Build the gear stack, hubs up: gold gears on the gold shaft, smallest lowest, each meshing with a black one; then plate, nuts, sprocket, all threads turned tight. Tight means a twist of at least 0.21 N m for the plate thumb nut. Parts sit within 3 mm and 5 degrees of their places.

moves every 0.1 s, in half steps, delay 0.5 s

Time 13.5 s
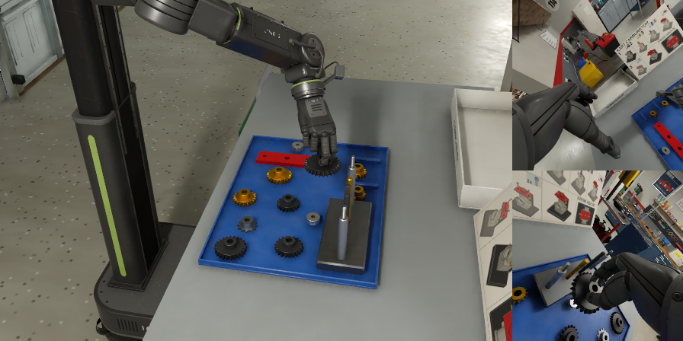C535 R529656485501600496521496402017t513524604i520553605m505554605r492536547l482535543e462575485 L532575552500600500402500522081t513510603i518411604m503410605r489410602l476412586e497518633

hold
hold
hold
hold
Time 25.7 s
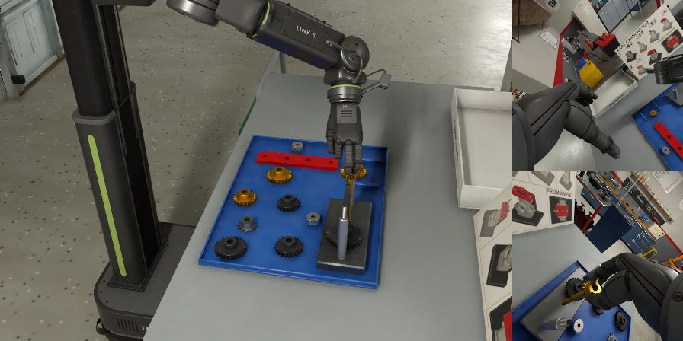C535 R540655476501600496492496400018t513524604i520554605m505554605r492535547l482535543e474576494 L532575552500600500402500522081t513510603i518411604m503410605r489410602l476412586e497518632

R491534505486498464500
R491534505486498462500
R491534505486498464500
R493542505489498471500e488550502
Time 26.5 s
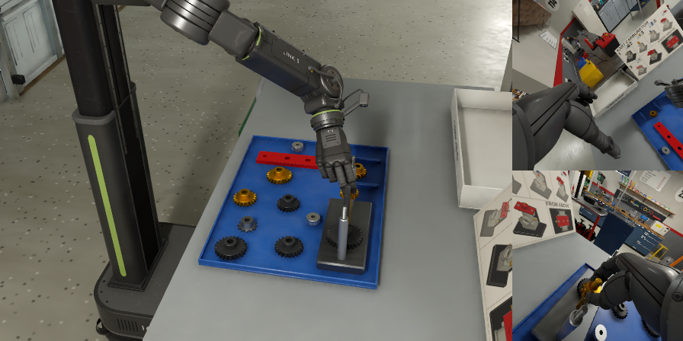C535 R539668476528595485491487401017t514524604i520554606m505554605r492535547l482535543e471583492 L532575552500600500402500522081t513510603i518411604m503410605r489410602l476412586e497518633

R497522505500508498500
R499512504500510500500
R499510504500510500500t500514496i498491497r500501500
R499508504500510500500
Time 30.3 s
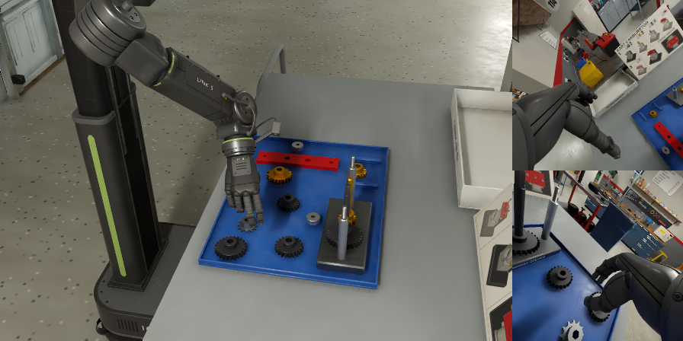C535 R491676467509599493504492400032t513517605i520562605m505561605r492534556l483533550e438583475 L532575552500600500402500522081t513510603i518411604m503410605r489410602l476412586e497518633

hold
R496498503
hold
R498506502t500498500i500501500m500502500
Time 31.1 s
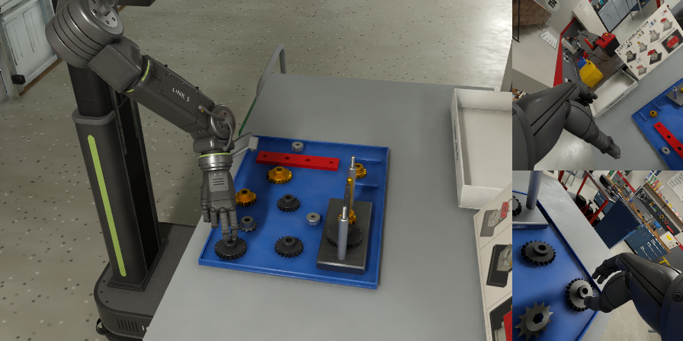C535 R481681464500600497511497401032t513517605i520562605m505561605r492534556l483533550e429583474 L532575552500600500402500522081t513510603i518411604m503410605r489410602l476412586e497518633

R496522503
R498516502
hold
hold
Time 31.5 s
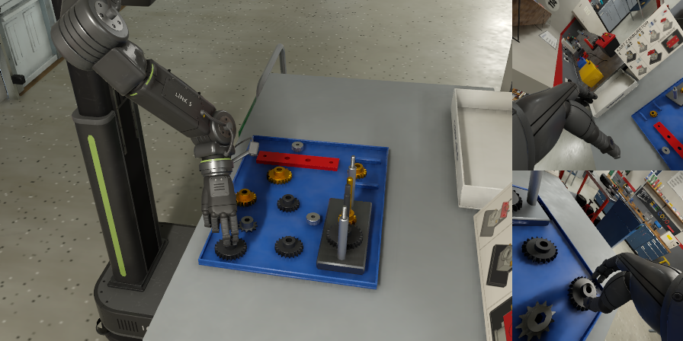C535 R481685464500600497511497401035t513516605i520563605m506563606r492534556l483533550e431584474 L532575552500600500402500522081t513510603i518411604m503410605r489410602l476412586e497518633

hold
Rt500503500i500497500m500497500
Rt500509500i500492500m500491500
Rt500502500i500498500m500498500
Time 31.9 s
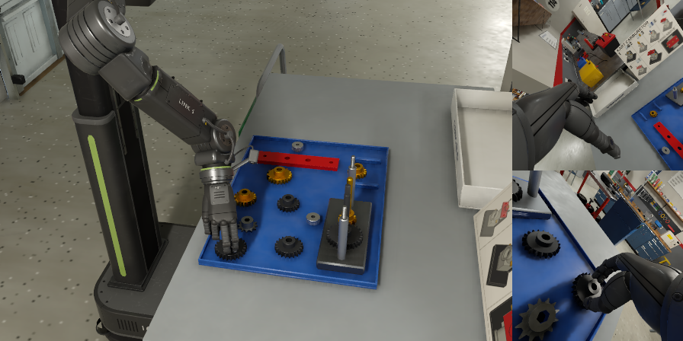C535 R481689464500600497511497401035t513516605i520563605m506563606r492534556l483533550e433586475 L532575552500600500402500522081t513510603i518411604m503410605r489410602l476412586e497518633

Rt500508498i499497499m500496498r500500499
Rt500503500i500496500m500495500r500501500
Rt500503500i500496500m500495500r500501500
Rt500502501i500502501m500501501
Rt500504499i499499499m500498498
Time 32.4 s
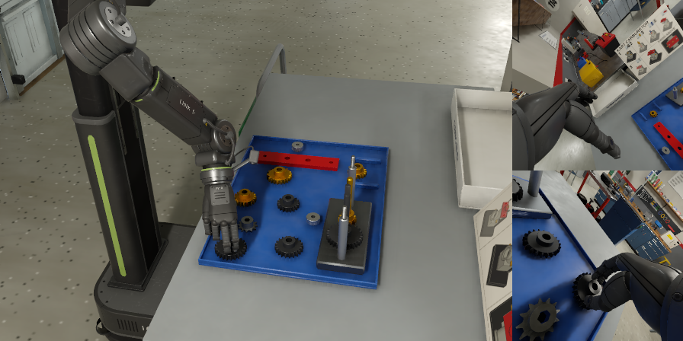C535 R481689464500600497511497401025t513520605i520558605m506558606r492534556l483533550e433587475 L532575552500600500402500522081t513510603i518411604m503410605r489410602l476412586e497518633

Rt501510497i499495498m499495497r500500498l500500498
Rt501515494i499491497m499490496
Rr500500498
Rt501514495i499492498r500500498l500500498
Rr500500498
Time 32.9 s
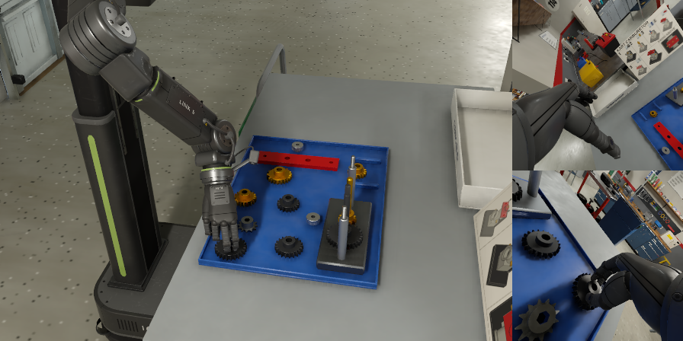C535 R481689464500600497511497401021t513524605i520558606m506557606r492534555l483533550e433587475 L532575552500600500402500522081t513510603i518411604m503410605r489410602l476412586e497518633

Rr500500498l501500498
Rr500500498l501501498
hold
R498496502r500500498l500500498
R498486502
R503472504r499500498l500500499
R517452503498502500500
R535438503498504500500
R561424503500506500500t501515495r500501499l500501499
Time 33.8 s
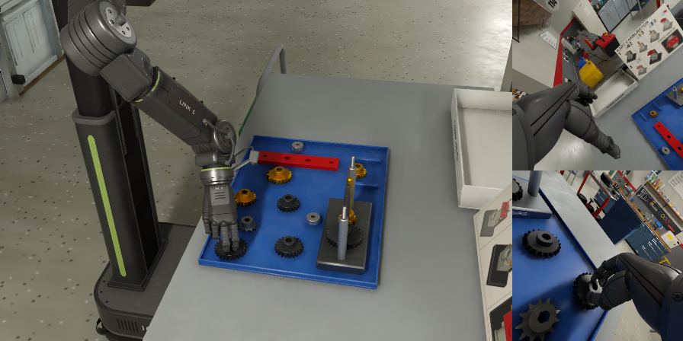C535 R481689464500600497511497401017t513526603i520556605m505555604r492534551l483534545e433587475 L532575552500600500402500522081t513510603i518411604m503410605r489410602l476412586e497518633

R583416503500508500500
R598412505500508500500
R602412504500508500500
R604412504500508500500
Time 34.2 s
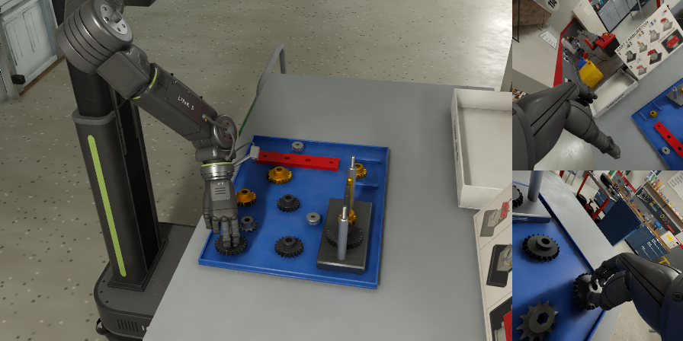C535 R482685464500600496511496401017t513526603i520556605m505555604r491534549l482534544e432585475 L532575552500600500402500522081t513510603i518411604m503410605r489410602l476412586e497518633

R604414504500510500500r500501499l500501500e578478520
R606418506500510498500e593464528
R608422505498510498500e599458537
R610432503498510498500e605460548
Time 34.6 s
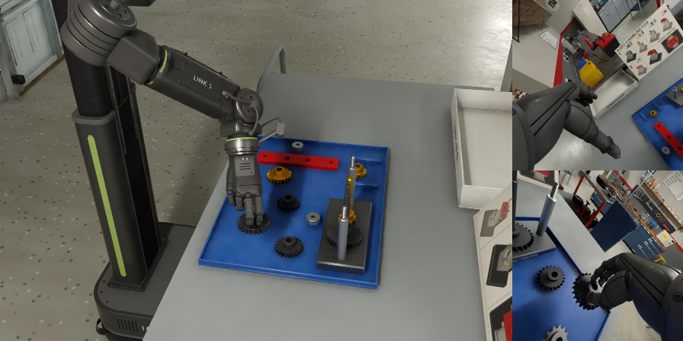C535 R495671464500600496506496400017t513526603i520556605m504555604r492535548l482535543e436582475 L532575552500600500402500522081t513510603i518411604m503410605r489410602l476412586e497518633

R604448504498510500500e600474557
R580476504
R551502504500504498500
R521512503
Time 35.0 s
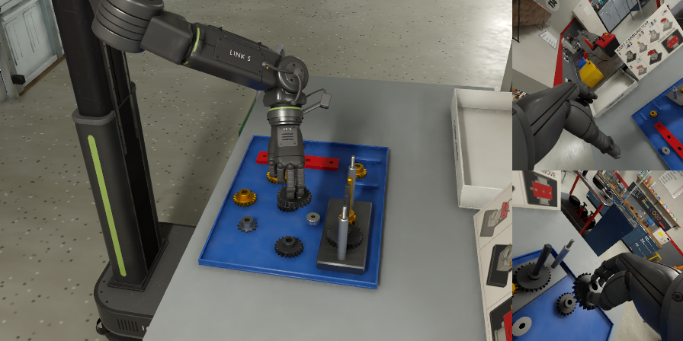C535 R515657464499600497500497400017t513526603i520556605m504555604r492536547l482535543e448577478 L532575552500600500402500522081t513510603i518411604m503410605r489410602l476412586e497518633

hold
R496500503
hold
hold
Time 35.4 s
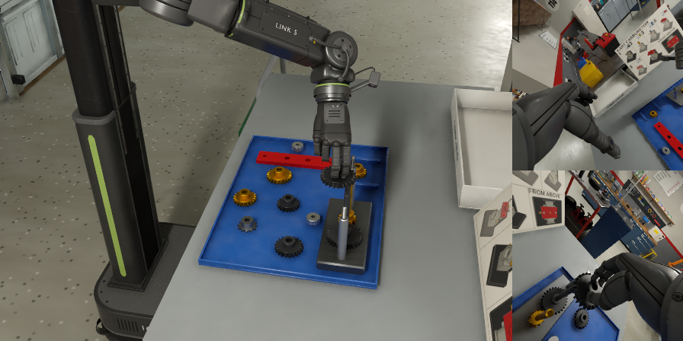C535 R534647464499600497495497400017t513526603i520556605m504555604r492536547l482535543e466572487 L532575552500600500402500522081t513510603i518411604m503410605r489410602l476412586e497518633

R499508504
R498522502
R496538503
R496546503498500498500
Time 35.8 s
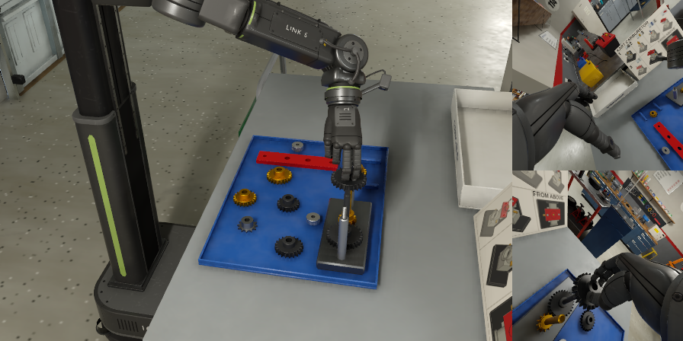C535 R537649464500600497494497400017t513526603i520556605m504555604r492536547l482535543e468574489 L532575552500600500402500522081t513510603i518411604m503410605r489410602l476412586e497518633

R494548503494500489500
R493542505490502475500
R491540505487502466500
R491540505486502460500
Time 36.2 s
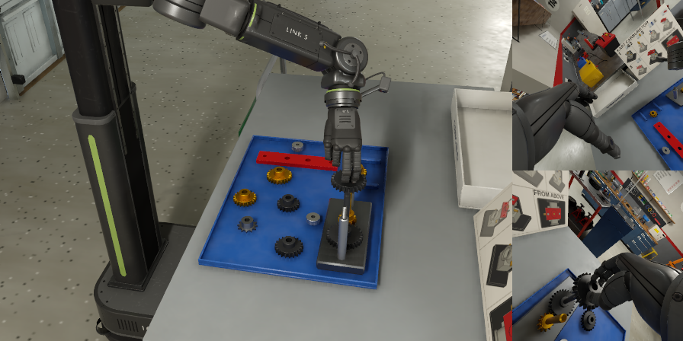C535 R537651464500600497494497400017t513526603i520556605m504555604r492536547l482535543e469575489 L532575552500600500402500522081t513510603i518411604m503410605r489410602l476412586e497518633

R491542505484500460500
R491542505484500462500
R493544505487500470500
R495544505493500479500t500515495i498492498m501493498e498548510
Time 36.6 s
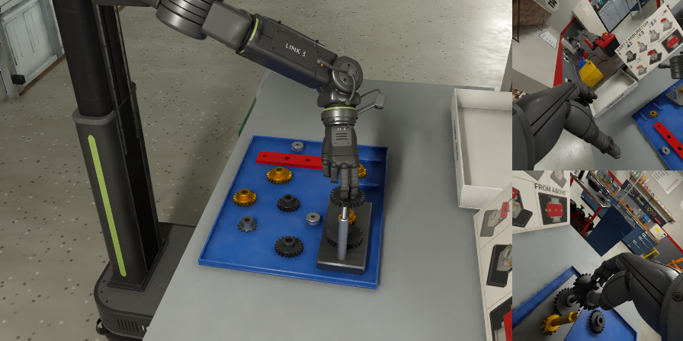C535 R537661464506600494493494400017t513526603i520556605m504555604r492536547l482535543e469580490 L532575552500600500402500522081t513510603i518411604m503410605r489410602l476412586e497518633

R497540505e498546512
R496532503t501515495i499496500m501491497e500538512
R496518503e499524508
Re503512506
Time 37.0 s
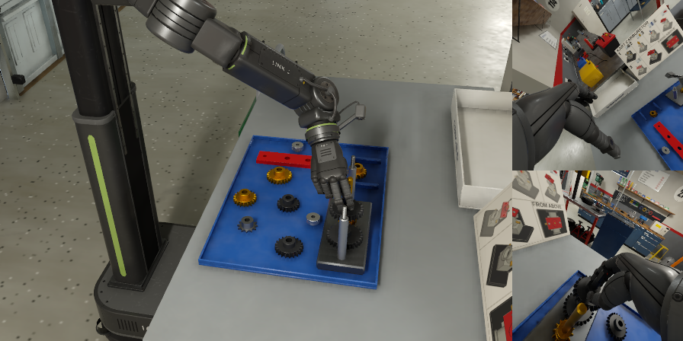C535 R536668464530594484490486401017t513526603i520556605m504555604r492536547l482535543e465585488 L532575552500600500402500522081t513510603i518411604m503410605r489410602l476412586e497518633

Rt503515495i499496499m499489496
hold
hold
R498500502t502508498i500497499m500494498
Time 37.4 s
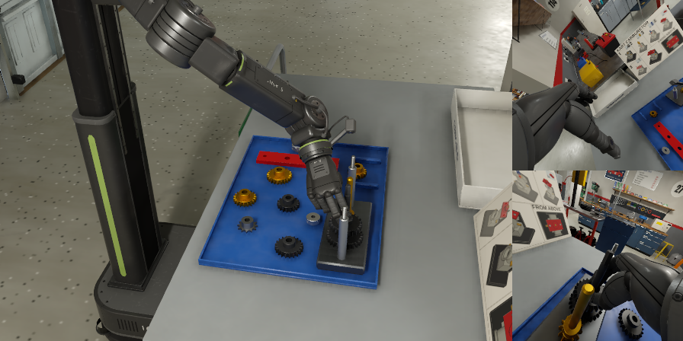C535 R536676465538591481489484402015t510527603i519553604m506556605r492536547l482535543e464593490 L532575552500600500402500522081t513510603i518411604m503410605r489410602l476412586e497518633

Rt499500500i501500500m501500500
Rt500499500i500501500m500501500
Rt500499500i500502501m500502500
Rt500498499i499503500m500502499
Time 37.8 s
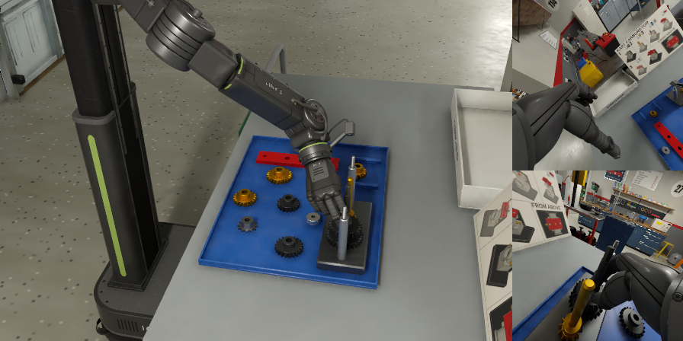C535 R536677465538590481489484402014t511528603i519552605m505556606r492536547l482535543e464594490 L532575552500600500402500522081t513510603i518411604m503410605r489410602l476412586e497518632

Ri500504500m500503499
Rt501494500i500509500m500505499r500500502l500499503
Rt501494501i500510501m500504500r500499503l500499502
Rt502494501i500509500m500502500r500498506l501498504
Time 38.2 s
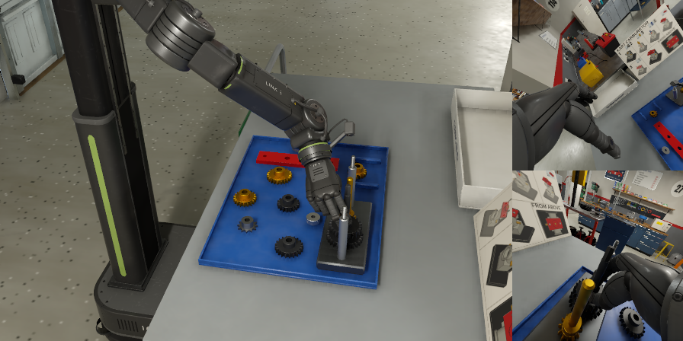C535 R536677465538590481489484402017t511526604i520553605m506557606r492536547l482535543e464594490 L532575552500600500402500522081t513510603i518411604m503410605r489410602l476412586e497518632

R498498502t501495501i500502500l500499502
R492490503t501495501i500499500m500499500r500500503l501498503
R483476505t501495501r500500502l500499502
R464470516500500502500t500497501i500498500r500500502l501499502
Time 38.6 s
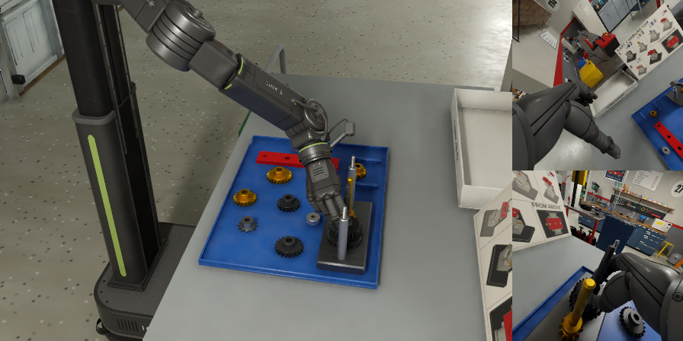C535 R536677465538591481489484402026t511522603i520559605m506561605r492536548l482535544e464594490 L532575552500600500402500522081t513510603i518411604m503410605r489410602l476412586e497518632

R445476539501496506500t500500501i500499500
R452486568502492512500t500501500r500500501l500500501
R481498600505488519500e520494509
R513506621506486523500e550502533
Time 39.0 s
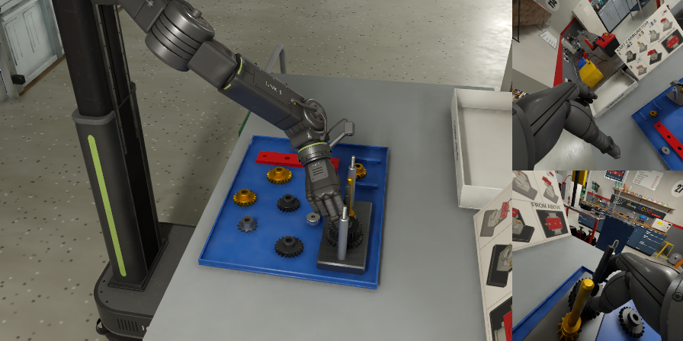C535 R536676465538591481489484402033t513517604i520563605m506562605r492534553l482533548e464593490 L532575552500600500402500522081t513510603i518411604m503410605r489410602l476412586e497518632

R530508631506484525500l500501501e566508548
R539508632506482527500e570510558
R542508629506482527500e576506569
R548506624506484525500e586492584
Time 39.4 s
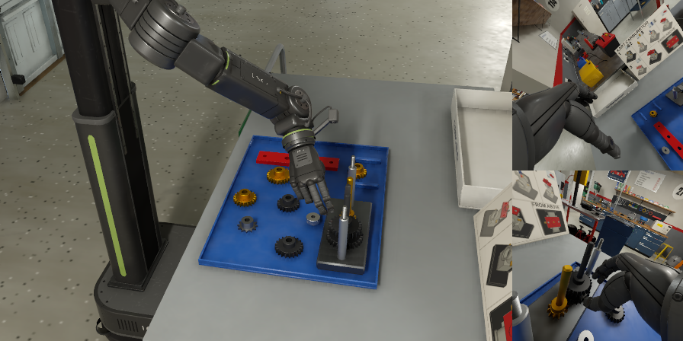C535 R528673472534592483492485402033t513516605i520562605m506562605r492534555l482532549e458590485 L532575552500600500402500522081t513510603i518411604m503410605r489410602l476412586e497518632

R557506621506484523500e586490598
R568504611506484523500e575502604
R578504597505486521500e562518610
R568514572504490516500
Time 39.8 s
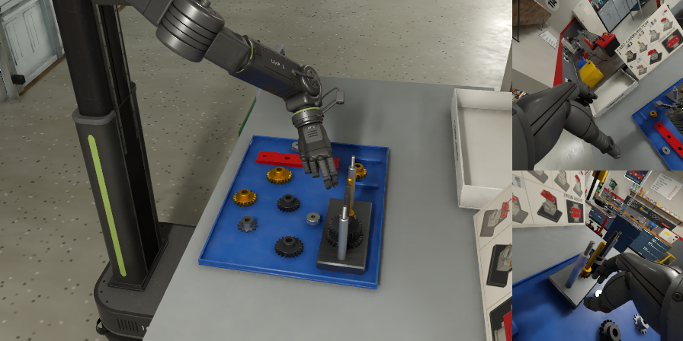C535 R533675496521597489505488401033t513516605i520562605m506562605r492534555l482533550e468590492 L532575552500600500402500522081t513510603i518411604m503410605r489410602l476412586e497518633

R545528544503494508500
R519532517
R505520503
hold
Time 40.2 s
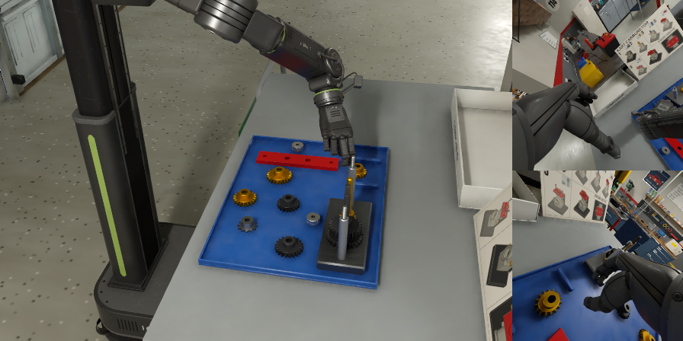C535 R544677517506600494516493402033t513516605i520562605m506562605r492534555l482533550e483590508 L532575552500600500402500522081t513510603i518411604m503410605r489410602l476412586e497518632

hold
hold
hold
R496510503t500499500i500501500m500502500
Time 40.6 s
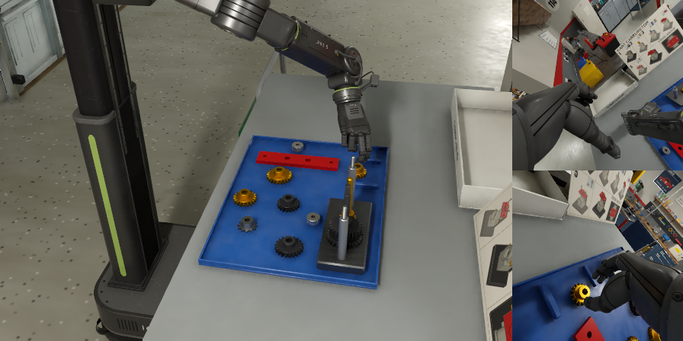C535 R552681524500600496520496402033t513516605i520562605m506562605r492534555l482533550e489595523 L532575552500600500402500522081t513510603i518411604m503410605r489410602l476412586e497518632

R496522503
R496526503
R496524501i500501500
R496522501
R498520502
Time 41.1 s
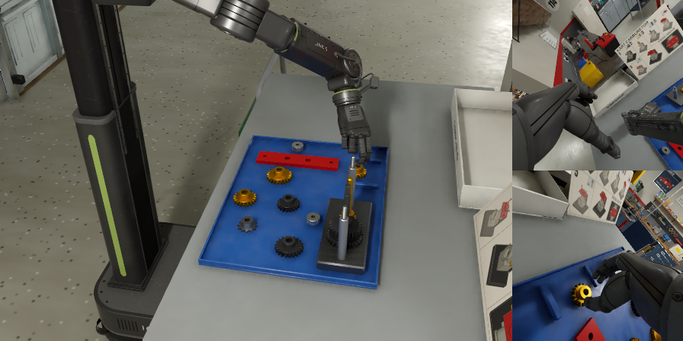C535 R552682524501600496520496402033t513516605i520562605m506562605r492534555l482533550e489596524 L532575552500600500402500522081t513510603i518411604m503410605r489410602l476412586e497518632

R498512502500498500500
hold
hold
hold
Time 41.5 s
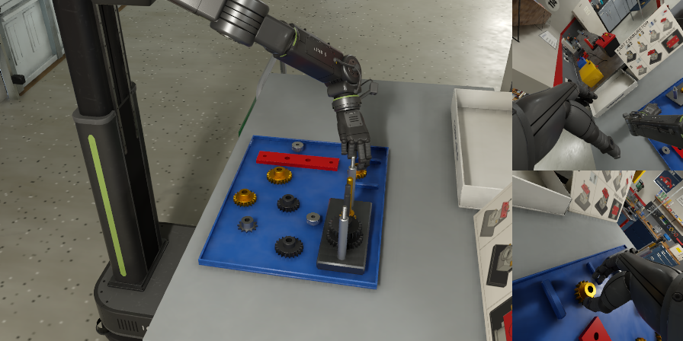C535 R552686524501600496520496402035t513516605i520563605m506563605r492534555l482533550e488600526 L532575552500600500402500522081t513510603i518411604m503410605r489410602l476412586e497518632

Rt500506500i500495500m499495500
Rt500511500i500489500m499489500
Rt500504500i500499500m500499500
Rt500509498i500497499m500496499r500500499l500500498
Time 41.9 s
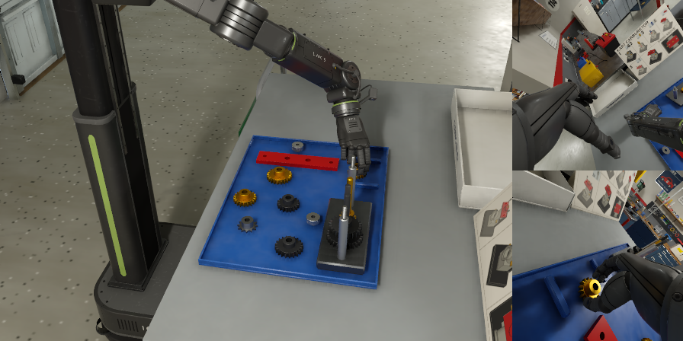C535 R552689524500600496520496402035t513516605i520563605m506564605r492534555l482533550e488602528 L532575552500600500402500522081t513510603i518411604m503410605r489410602l476412586e497518632

Rt500502500i500498500r500500501l501500500
Rt500507498i500494499m500494499r500500499l500500499
Rr500500498l500500498
Rt501508498i499495499m500495499l500500498
Rt501509498i499495499r500500498l500500498
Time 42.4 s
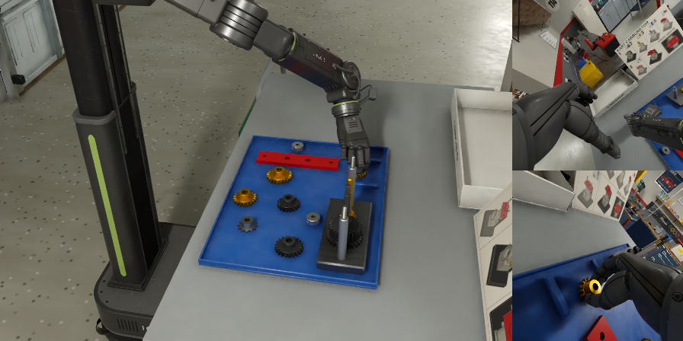C535 R552689524501600496521496402022t513522605i520557605m505557605r492534555l482533550e488602528 L532575552500600500402500522081t513510603i518411604m503410605r489410602l476412586e497518632

Rt501510497m500495498r500500498l501500498
Rt501512497i499494499m500494498r500500498
Rt501513496i499493498m500493498r500500498l500501498
hold
Rt502513496i499492498r500500498l500500498
R496492501t501509498i499495499m499495499r500500498l500501498
R496480501m499495498
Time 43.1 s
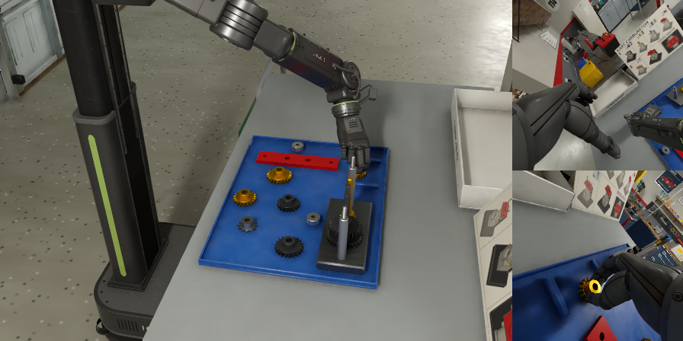C535 R552689524501600496521496402018t513525604i520556605m505555605r492534552l482533546e488602528 L532575552500600500402500522081t513510603i518411604m503410605r489410602l476412586e497518632

R491466493500502500500r500501498
R479454479500506500500m500496498
R463444459500508500500e491450431
R444440438500512500500t501512496i499494498m500495498r499501499e483434414
R431440422500516500500t501514496i499493498m500494498e474428411
R426440412500518502500e462432411
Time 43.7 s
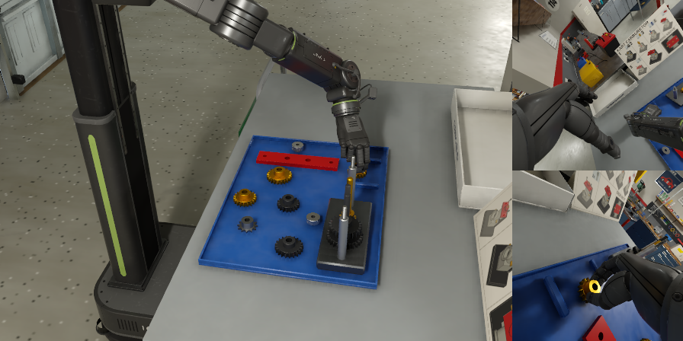C535 R552688524501600496521496402018t513524604i520555605m505555605r492534549l482535544e488601527 L532575552500600500402500522081t513510603i518411604m503410605r489410602l476412586e497518632

R431436408500518502500i499492498r500501500e452440414
R441434404500518502500e447448421
R458430401500518502500e449454435
R478428400500518502500e458458452
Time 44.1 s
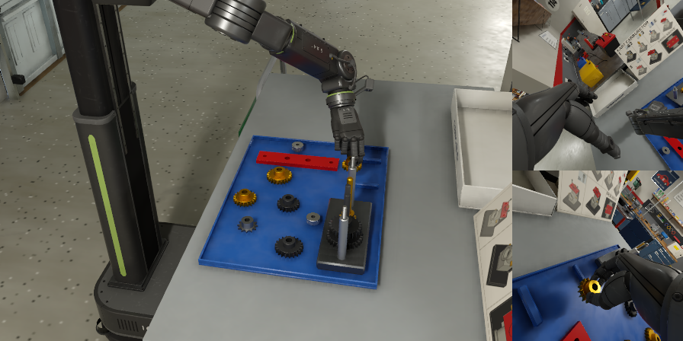C535 R546679518501600496516496401018t513524604i520555605m505555605r492535547l482535543e486592515 L532575552500600500402500522081t513510603i518411604m503410605r489410602l476412586e497518632

R505428404500516502500
R531436412500514500500
R544454430498510500500
R540480455498506500500
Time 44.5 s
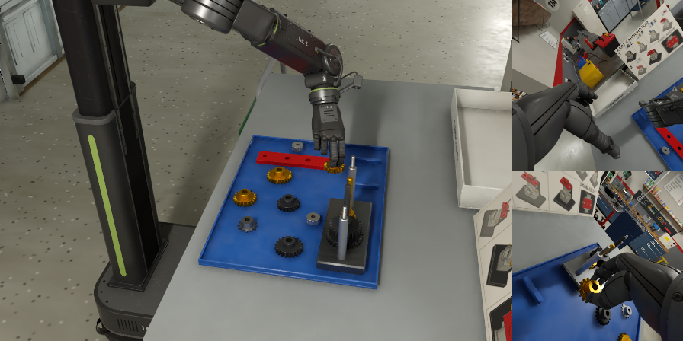C535 R534668501501600496506496400017t513525604i520555605m505555605r491536547l482535543e478581498 L532575552500600500403500522081t513510603i518411604m503410605r489410602l476412586e497518632

R527498476
hold
hold
hold
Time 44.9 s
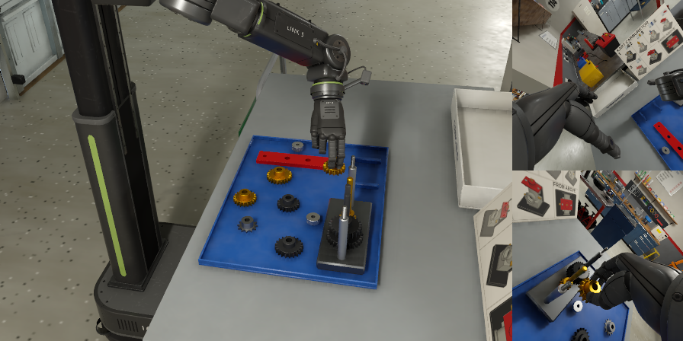C535 R534656483500600497496497400017t513525604i520555605m505555605r491536547l482535543e472574492 L532575552500600500402500522081t513510603i518411604m503410605r489410602l476412586e497518632

hold
hold
R497508505
R497520505
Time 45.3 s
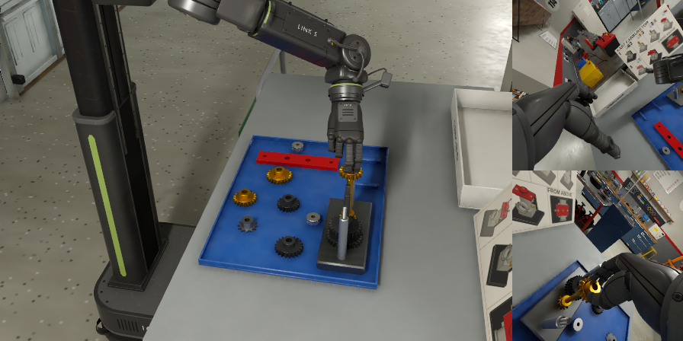C535 R540654476499600497493497400017t513525604i520555605m505555605r491536547l482535543e474575494 L532575552500600500402500522081t513510603i518411604m503410605r489410602l476412586e497518633

R495530505500502498500
R497532505497502494500
R495532505494500485500
R493532505490498475500
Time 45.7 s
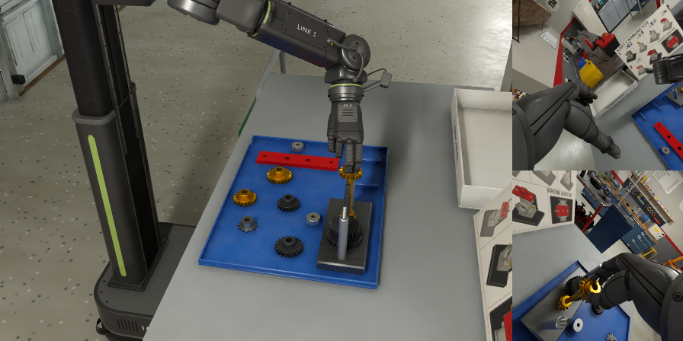C535 R540654476500600496493496400017t513525604i520555605m505555605r491536547l482535543e474575494 L532575552500600500402500522081t513510603i518411604m503410605r489410602l476412586e497518632

R490532504487498468500e491514491
R491536505487500466500
R493536505486500464500
R493534505489500467500e487540496
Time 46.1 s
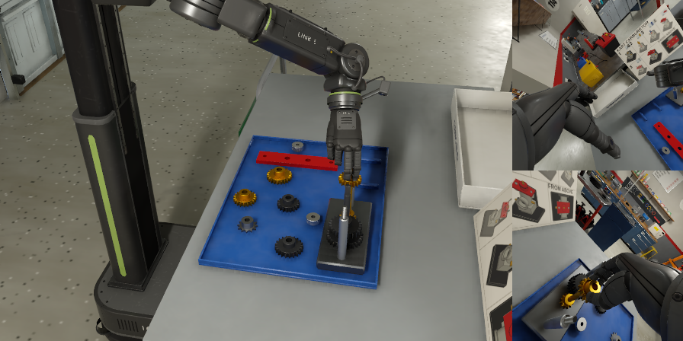C535 R540659476501600496492496400017t513525604i520555605m505555605r491536547l482535543e475578495 L532575552500600500402500522081t513510603i518411604m503410605r489410602l476412586e497518632

R493536505492500475500e488544500
R495536505494502487500e493546507
R497528505497504494500e498538510
R499518504498508498500e500530512
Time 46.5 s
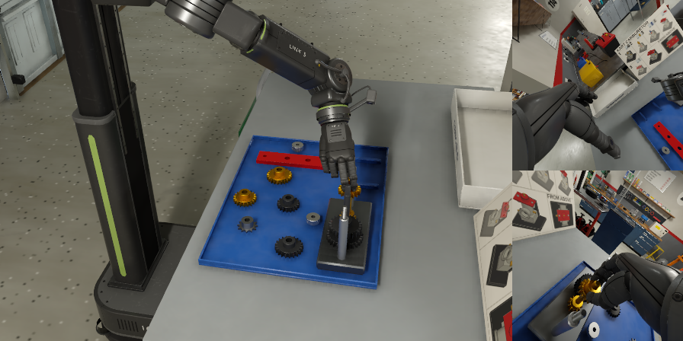C535 R539666476518598489492490401017t513525604i520555605m505554605r491536547l482535543e473581494 L532575552500600500402500522081t513510603i518411604m503410605r489410602l476412586e497518632

R499510504500510498500
R499508504500510498500
R499510504500510500500
R499510504500510500500
